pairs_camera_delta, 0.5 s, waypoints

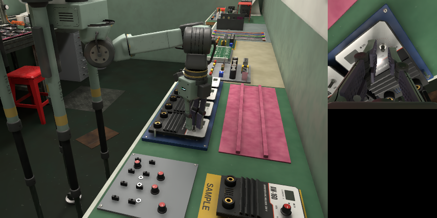R 87 41 814, 0 89 46, -80 27 -53, 18. Base. Camera 1264, 0 -89 -45

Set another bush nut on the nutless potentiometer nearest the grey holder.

position x=-44 y=-3 z=-58 rotation rx=-0.1 ry=-30.6 rz=-16.4 grip=+34
